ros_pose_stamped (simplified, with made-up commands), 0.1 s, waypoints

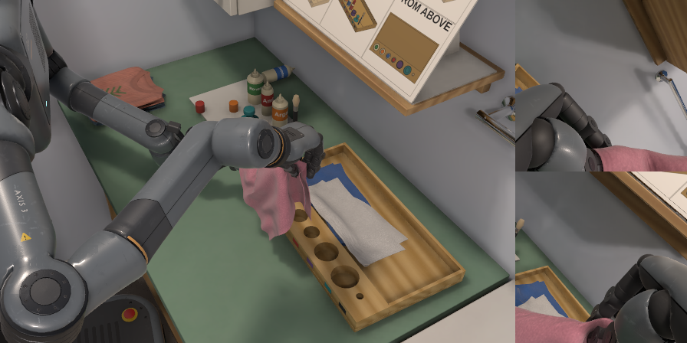R 532 -204 268, 20 14 -97, 82 51 24, 0, tips 15 38 124, 24 51 125, 6 50 125, -13 48 121. L 493 -70 147, 36 -93 6, -93 -36 0, 0, tips 13 -43 123, 24 -49 125, 6 -51 125, -13 -48 121. Camera 261 -930 991, 19 70 -69, 96 -27 -1
right_pose: {position: {x: 0.5316, y: -0.2045, z: 0.2684}, orientation: {x: 0.482, y: 0.868, z: 0.110, w: 0.056}}
right_gripper: {position: 0.0000}
right_thumb: {thumb_x: 0.0152, thumb_y: 0.0381, thumb_z: 0.1238}
right_index: {index_x: 0.0238, index_y: 0.0508, index_z: 0.1250}
right_middle: {middle_x: 0.0056, middle_y: 0.0500, middle_z: 0.1247}
right_ring: {ring_x: -0.0127, ring_y: 0.0481, ring_z: 0.1214}
left_pose: {position: {x: 0.4931, y: -0.0696, z: 0.1471}, orientation: {x: 0.566, y: -0.389, z: 0.598, w: 0.414}}
left_gripper: {position: 0.0000}
left_thumb: {thumb_x: 0.0134, thumb_y: -0.0429, thumb_z: 0.1227}
left_index: {index_x: 0.0237, index_y: -0.0492, index_z: 0.1245}
left_middle: {middle_x: 0.0056, middle_y: -0.0508, middle_z: 0.1254}
left_ring: {ring_x: -0.0126, ring_y: -0.0478, ring_z: 0.1209}

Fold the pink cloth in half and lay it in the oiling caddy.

right_pose: {position: {x: 0.5316, y: -0.2047, z: 0.2689}, orientation: {x: 0.481, y: 0.867, z: 0.111, w: 0.059}}
right_thumb: {thumb_x: 0.0225, thumb_y: 0.0764, thumb_z: 0.1035}
right_index: {index_x: 0.0219, index_y: 0.0275, index_z: 0.1132}
right_middle: {middle_x: 0.0056, middle_y: 0.0384, middle_z: 0.1183}
right_ring: {ring_x: -0.0131, ring_y: 0.0479, ring_z: 0.1213}
left_pose: {position: {x: 0.4931, y: -0.0684, z: 0.1501}, orientation: {x: 0.545, y: -0.390, z: 0.600, w: 0.438}}
left_thumb: {thumb_x: 0.0221, thumb_y: -0.0774, thumb_z: 0.1036}
left_index: {index_x: 0.0219, index_y: -0.0261, index_z: 0.1124}
left_middle: {middle_x: 0.0056, middle_y: -0.0379, middle_z: 0.1181}
left_ring: {ring_x: -0.0123, ring_y: -0.0478, ring_z: 0.1208}
